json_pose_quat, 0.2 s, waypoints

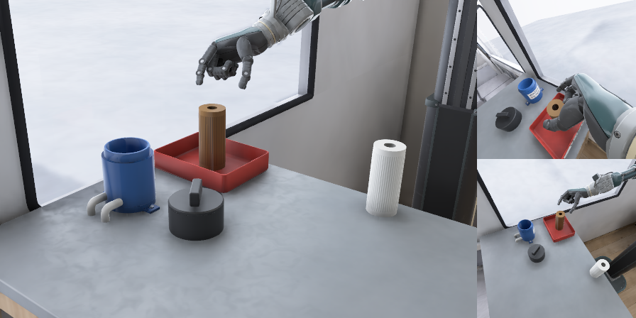R 357 -350 1001, 71 27 -64, 35 -94 0, 50, tips 15 2 124, 15 90 126, 6 44 70, -10 41 62, -21 39 56. Base. Camera 1200 313 1298, -74 -54 -40, -60 80 2
{"arm": {"position": [0.357, -0.350, 1.001], "rotation": [0.077, -0.892, -0.163, -0.414], "gripper": 0.050, "thumb": [0.015, 0.002, 0.124], "index": [0.015, 0.090, 0.126], "middle": [0.006, 0.044, 0.070], "ring": [-0.010, 0.041, 0.062], "little": [-0.021, 0.039, 0.056]}, "base": [0.000, 0.000, 0.000]}

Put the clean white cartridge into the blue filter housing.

{"arm": {"position": [0.347, -0.300, 1.012], "rotation": [0.096, -0.884, -0.201, -0.411], "gripper": 0.049, "thumb": [0.015, 0.003, 0.124], "middle": [0.006, 0.044, 0.073], "ring": [-0.010, 0.041, 0.064], "little": [-0.021, 0.039, 0.057]}}
